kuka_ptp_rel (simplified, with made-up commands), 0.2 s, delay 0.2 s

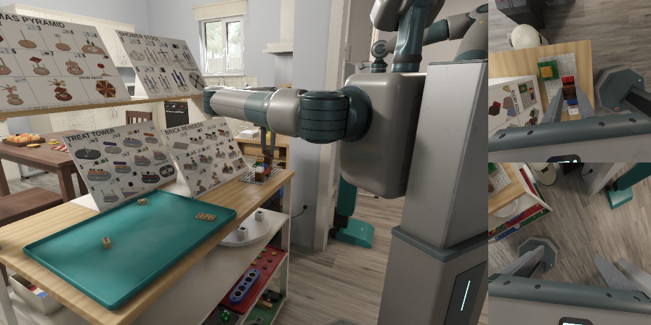R joints -15 130 21 118 126 -74 36, 460 -390 305, 0 0 -100, 0 -100 0, 128. L joints 92 18 -90 85 91 -90 14, 654 43 123, 0 0 -100, -80 -60 0, 31. Torso joints 674. Base. Camera -431 671 458, 87 -40 -30, -42 -91 -1

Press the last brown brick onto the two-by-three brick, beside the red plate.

L: PTP_REL {A1 -0.12, A2 -0.07, A3 -0.04, A4 -0.17, A5 -0.11, A6 0.09, A7 -0.10}
L: GRIP(0.1)
